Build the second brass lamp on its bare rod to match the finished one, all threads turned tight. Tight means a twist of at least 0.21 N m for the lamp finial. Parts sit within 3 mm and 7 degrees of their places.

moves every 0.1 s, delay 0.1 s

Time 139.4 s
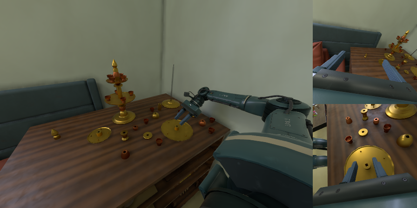C528 R530593372432568473463500593044e600544320 L370525267478529593597500523110e406508145 E461529

R500501499
R499504499
R497508499
R495514499
R495519498
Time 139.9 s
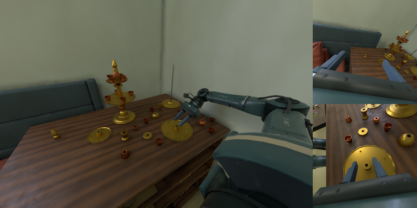C528 R529595372432568473463500593044e599544320 L370525267478529593597500523110e406508145 E461529

R497520499
R499517500
R500512500
R500508500
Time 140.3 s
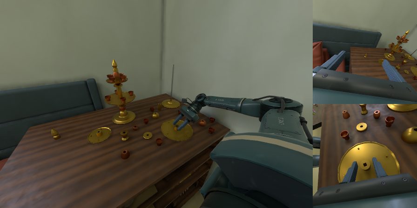C528 R528603372432568473463500593044e598544322 L370525267478529593597500523110e406508145 E461529

hold
R500501500
hold
R501500500500501500460
R500500500500501500460
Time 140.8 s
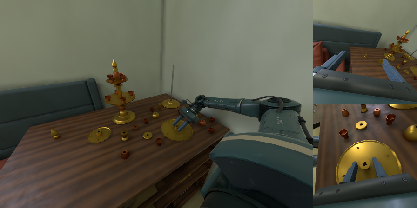C528 R528604372432568473463500593044e598545322 L370525267478529593597500523110e406508145 E461529

R500500500500500500460
R500500500500499500465
hold
hold
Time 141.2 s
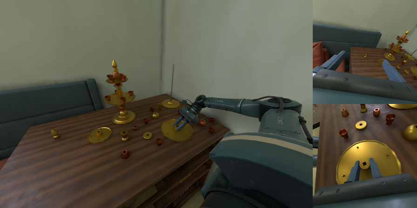C528 R528604372432568473463500593028e598545322 L370525267478529593597500523110e406508145 E461529

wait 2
R500494500
R499487499
R494474497
R487467492500498500500
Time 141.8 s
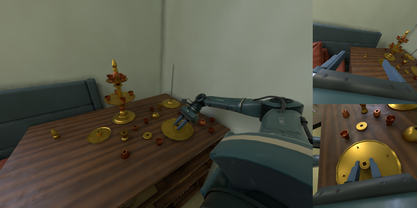C528 R528602371433569473463500593028e598544321 L370525267478530593597500523110e406508145 E461529

R475466485500495501500
R465472478500494501500
R459479473500493501500
R456482471500492501500
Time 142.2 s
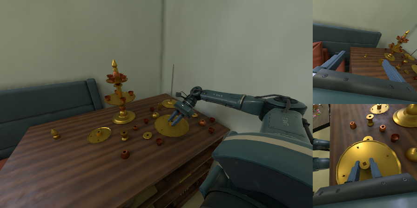C528 R517590364435569469457500590028e598544321 L370525267478529593597500523110e406508145 E461529

R456485472500491501500
R456488471500491501500e482496517
R456493471499492500500e479494518 Le501497500
R456495471499492500500e476495519
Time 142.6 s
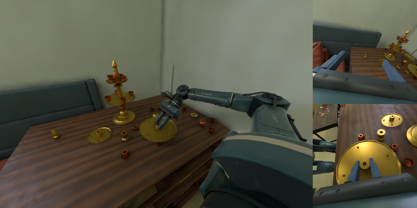C528 R497586351439569460446500584028e593544327 L370525267478529593597500523110e406508145 E461529

R456497471500492501500e472498520
R455497471500492501500e469497520
R456498471500492500500e465495520
R455498471500492500500e463496519
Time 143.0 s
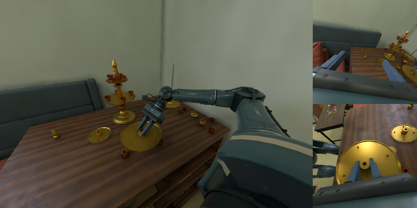C528 R478584339444569453436500577028e581541335 L370525267478529593597500523110e406508145 E461529

R456500472500492501500e460497517
R457501472500492501500e458497515
R456504472500492500500e455499513
R456508472500492500500e450503511
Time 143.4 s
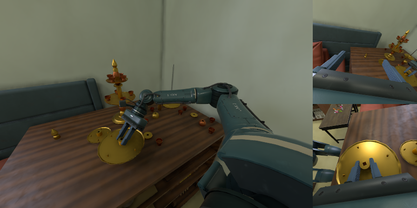C528 R459585326450569447427500568028e563539343 L370525267478530593597500523110e406507145 E461529

R458512473499492501500e451505507 Le499501500
R459514474499493501500
R464515477500494501500
R468513480500494501500
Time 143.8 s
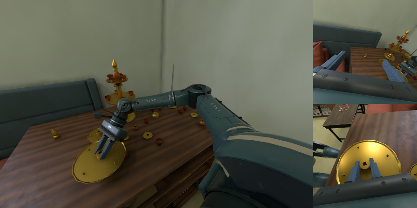C528 R442591314457568441420501559027e542541346 L370525267478530593597500523110e406508145 E461529

R477516487500496500500
R486516493500498500500
R494513497
R499509499
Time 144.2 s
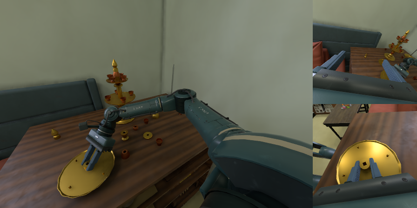C528 R433599309460568439416501555028e529546345 L370525267478530593597500523110e406508145 E461529

R500506501
R501505501
R501506500
R501507500
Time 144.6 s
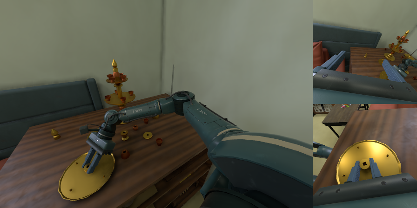C528 R433602308460569439417501555028e528548345 L370525267478529593597500523110e406508145 E461529

R500506501
R500504501
R501504500
hold
